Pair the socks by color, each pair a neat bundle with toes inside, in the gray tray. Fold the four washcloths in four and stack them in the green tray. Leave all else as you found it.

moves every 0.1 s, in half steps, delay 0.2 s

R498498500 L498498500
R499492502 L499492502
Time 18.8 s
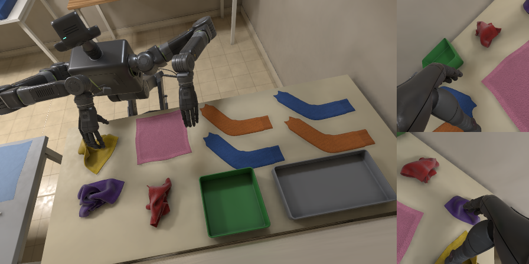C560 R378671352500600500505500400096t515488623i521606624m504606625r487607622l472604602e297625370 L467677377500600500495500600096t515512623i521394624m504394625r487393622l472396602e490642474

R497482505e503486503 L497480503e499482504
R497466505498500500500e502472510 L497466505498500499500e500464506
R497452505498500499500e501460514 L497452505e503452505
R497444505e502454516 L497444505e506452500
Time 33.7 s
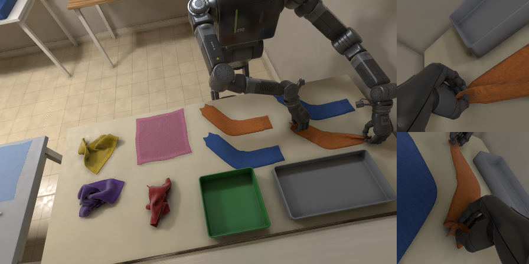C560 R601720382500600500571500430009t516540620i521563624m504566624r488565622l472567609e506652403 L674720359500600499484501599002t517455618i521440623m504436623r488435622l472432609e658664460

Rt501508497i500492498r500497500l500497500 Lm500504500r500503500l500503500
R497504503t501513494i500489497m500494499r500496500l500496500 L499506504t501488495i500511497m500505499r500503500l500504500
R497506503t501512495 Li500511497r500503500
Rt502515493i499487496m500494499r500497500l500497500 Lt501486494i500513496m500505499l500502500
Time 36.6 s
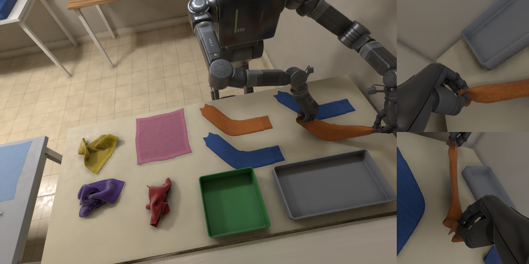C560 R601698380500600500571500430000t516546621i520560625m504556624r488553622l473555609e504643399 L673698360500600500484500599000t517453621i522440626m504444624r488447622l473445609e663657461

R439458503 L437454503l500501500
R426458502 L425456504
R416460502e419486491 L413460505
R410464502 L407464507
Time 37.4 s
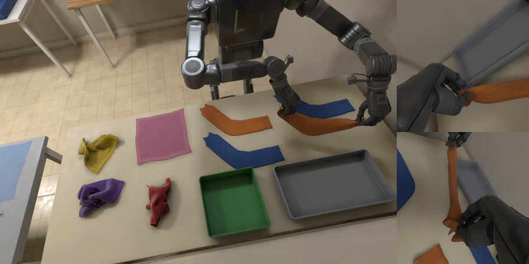C560 R574683381500600500571500430000t516546621i520560625m504556624r488553622l473555609e479635396 L645683361500600500484500599000t517453621i522440626m504444624r488447622l473446609e662656458

R414490503 L412488503e478506470
R418494502 L417494504
R419498504 L419496506
R417500504 L417498504
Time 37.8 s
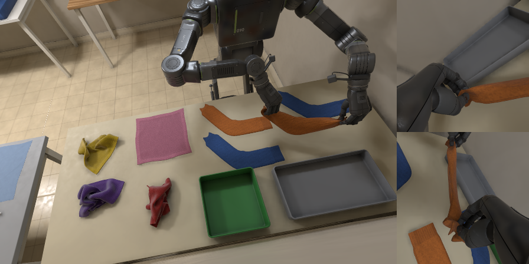C560 R556680381500600500571500429000t516546621i520560625m504556624r488553622l473555609e461633399 L627680361500600500484500599000t517453621i522440626m504444624r488447622l473446609e657658453

R415500505 L413500505
R413500505 L411500506
R408502504 L409500506
R408502504 L408500504
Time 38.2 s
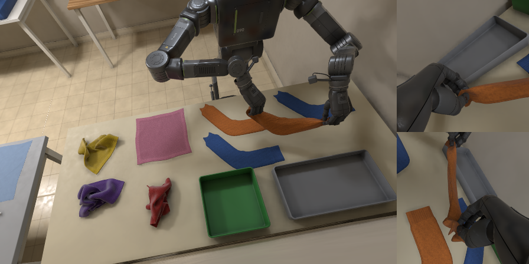C560 R539680381500600500571500430000t516546621i520560625m504556624r488553622l473555609e445632406 L610681362500600500484500599000t517453621i522440626m504444624r488447622l473446609e651661446

R408502504 L408502504
R411502506 L411502506
R413502505 L413502505
R417502506 L417502504
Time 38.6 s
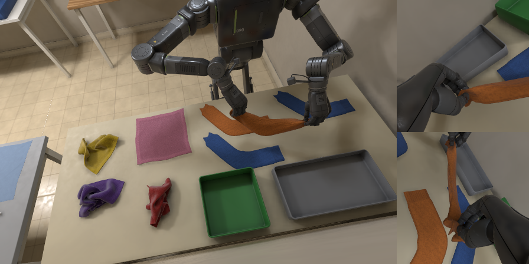C560 R521681382500600500571500430000t516546621i520560625m504556624r488553622l473555609e429631417 L592681363500600500484500599000t517453621i522440626m504444624r488447622l473446609e641664439

R419502506 L419500506e447500468
R423502505 L423502507e450498471
R429500505 L429500505
R433500504 L435502504
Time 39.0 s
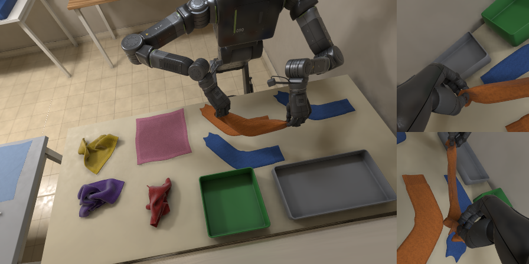C560 R504682382500600500571500430000t516546621i520560625m504556624r488553622l473555609e417629432 L574682363500600500484500599000t517453621i522440626m504444624r488447622l473446609e630665432

R441500504 L443500504
R450500504 L450500504e467490482
R460500504 L458500504e479478481
R466500502 L466500502e484480483
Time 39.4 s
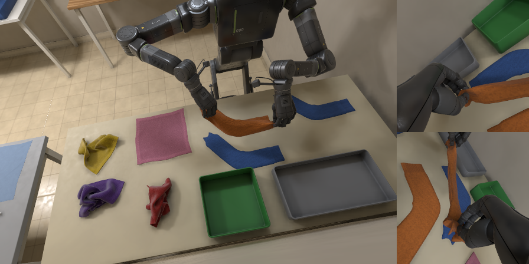C560 R490683383500600500571500430000t516546621i520560625m504556624r488553622l473555609e410627444 L561682364500600500484500599000t517453621i522440626m504444624r488447622l473446609e620665428

R480500503 L482500502
hold
hold
hold
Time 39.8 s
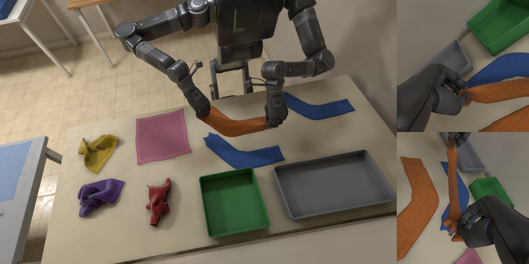C560 R484683383500600500571500430000t516546621i520560625m504556624r488553622l473555609e408625450 L555683364500600500484500599000t517453621i522440626m504444624r488447622l473446609e617662425

hold
hold
R504498501 L504498501
hold
hold
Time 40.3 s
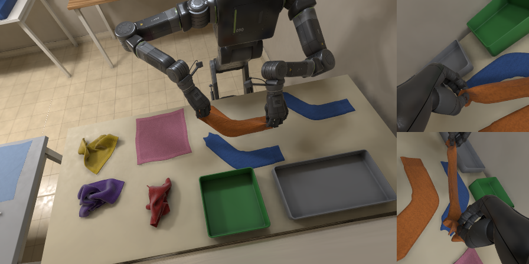C560 R484683383500600500571500430000t516546621i520560625m504556624r488553622l473555609e408625450 L555683364500600500484500599000t517453621i522440626m504444624r488447622l473446609e617662425

hold
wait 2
R504508507 L501510506
R505520513 L505522511
R506530517 L506532515
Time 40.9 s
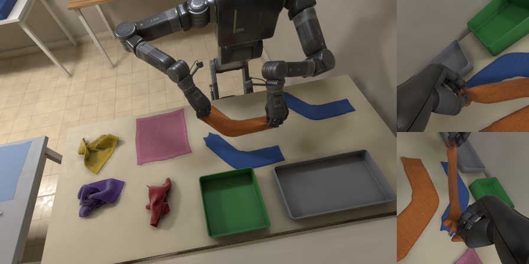C560 R485683383500600500571500430000t516546621i520560625m504556624r488553622l473555609e408625449 L556683364500600500484500599000t517453621i522440626m504444624r488447622l473446609e617662425

R507536519 L506536517
R509540520 L505540519
R510540522 L508542523
R511538526 L508538525
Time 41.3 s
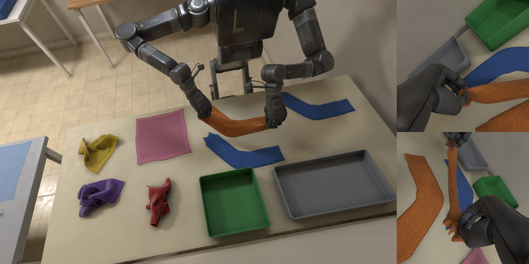C560 R486690386500600500571500430000t516546621i520560625m504556624r488553622l473555609e408626450 L556690367500600500484499599000t517453621i522440626m504444624r488447622l473446609e618666427

R510534531 L509536529
R511532534 L511534534
R511532536 L512534538
R512534538 L512534538e520516524
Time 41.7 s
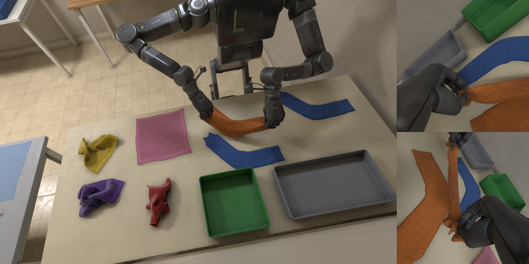C560 R487698391500600500571500430000t516546621i520560625m504556624r488553622l473555609e408628450 L558698372500600500484500599000t517453621i522440626m504444624r488447622l473446609e621670432

R511534536 L511534536
R511536536 L513536534
R511538534 L511538534
R510536533 L510536531
